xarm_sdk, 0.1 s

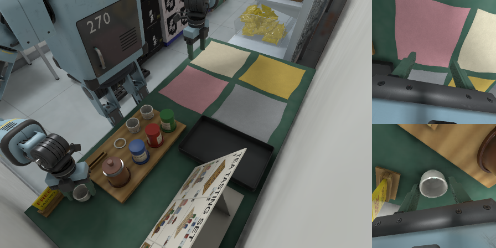R 316 -464 33, 17 -13 -98, 65 76 1, 61. L 304 218 186, 1 1 -100, 1 100 1, 74. Base. Camera 777 -453 729, -40 48 -78, 80 60 -4
right.set_servo_cartesian([316.1, -463.6, 32.8, 179.4, 12.3, 139.2])
right.set_gripper_position(471)
left.set_servo_cartesian([304.1, 217.8, 185.7, 179.7, 0.4, 179.6])
left.set_gripper_position(573)
base.move(0.0, 0.0, 0.0)

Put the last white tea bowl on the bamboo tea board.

right.set_servo_cartesian([316.0, -463.6, 33.0, 179.4, 12.2, 139.2])
right.set_gripper_position(440)
base.move(0.0, 0.1, 0.0)
